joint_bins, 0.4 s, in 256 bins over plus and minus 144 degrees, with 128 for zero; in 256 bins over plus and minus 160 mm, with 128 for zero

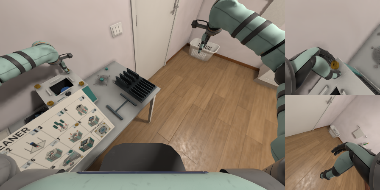R joints 79 59 -55 78 90 -108 99, 620 -322 325, -3 0 -100, 84 -54 -3, 69, tips 12 -2 104, 18 80 105, 3 80 105. L joints 66 72 -69 73 78 -72 88, 595 489 189, 0 -1 -100, -75 -67 1, 34, tips 12 -16 104, 18 -63 105, 4 -63 105. Torso joints 306. Base. Head 0 52. Camera 102 0 620, 57 0 -82, 0 -100 0

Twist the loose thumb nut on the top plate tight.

128 128 128 128 128 128 128 217 128 128 128 128 128 128 128 128 128 134 116 126 112 137 101 165 108 128 128 128 128 128 128 128 128 128 128 128 128 128 128 128
